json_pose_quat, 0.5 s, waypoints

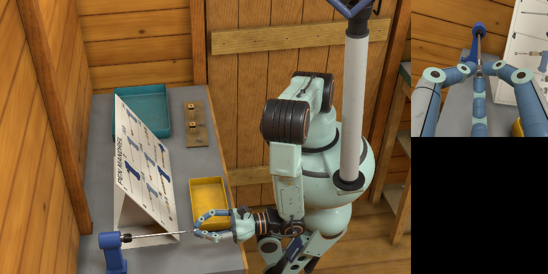R 356 308 125, 100 0 -1, 0 -96 -28, 9, tips 0 -12 146, 10 7 146, -11 6 146. Base. Camera 408 1253 1219, -6 -77 -63, -99 11 -3
{"arm": {"position": [0.356, 0.308, 0.125], "rotation": [0.098, -0.705, 0.098, -0.695], "gripper": 0.009, "thumb": [0.000, -0.012, 0.146], "index": [0.010, 0.007, 0.146], "middle": [-0.011, 0.006, 0.146]}, "base": [0.000, 0.000, 0.000]}

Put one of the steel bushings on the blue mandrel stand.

{"arm": {"position": [0.369, 0.308, 0.125], "gripper": 0.000, "thumb": [0.000, -0.004, 0.142], "index": [-0.001, 0.001, 0.140], "middle": [0.001, 0.000, 0.139]}}
